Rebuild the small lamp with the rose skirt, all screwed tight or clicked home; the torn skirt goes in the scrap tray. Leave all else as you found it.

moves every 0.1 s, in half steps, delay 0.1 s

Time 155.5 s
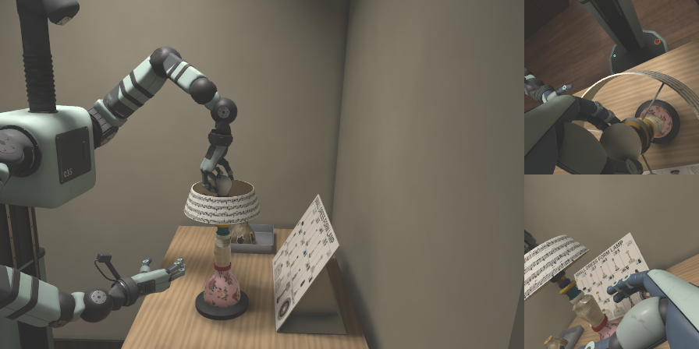C516 R443630491507500600600500493066t513500605i520579605m505578605r492534555e376591408 L475591537543587525575450543043t514490605i520435605m504434605r492464547e429513577

R488498471 L482468495t499510499i500489500m501490500
R493500488 L473450490i500491500m501492500r500501504
L462440500500492500500t500504500r500501504
L453444523500480500500r500501504
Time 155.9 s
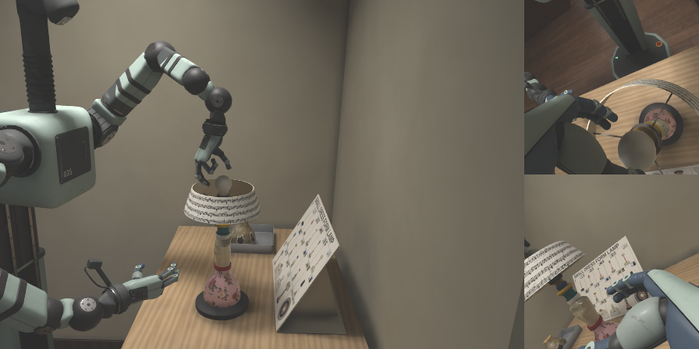C516 R442630485507500600600500493066t513500605i520579605m505578605r492534555e372589406 L471583535543587525575450543063t513499604i520424606m505424606r492465551e426509577

L449456551500466500500r500501504
L449472573500456500500t500499500
L451484581500452500500e480504593
L453488583500452500500
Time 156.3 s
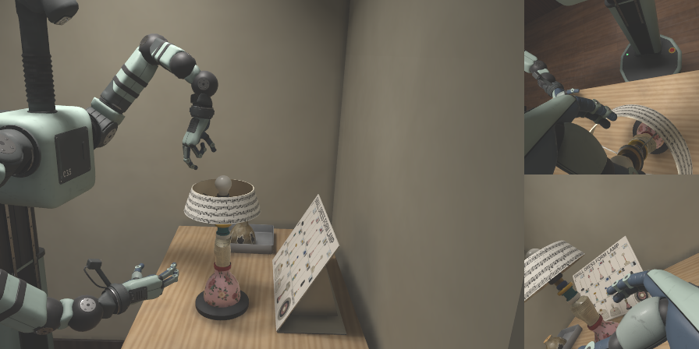C516 R441630485507500600600500493066t513500605i520579605m505578605r492534555e372589406 L460575547535587535561450562064t513499604i520423606m505423605r492466555e419504590

L455488579500454500500
L455488573500458502500
L462490560500466502500
L475494543500476500500
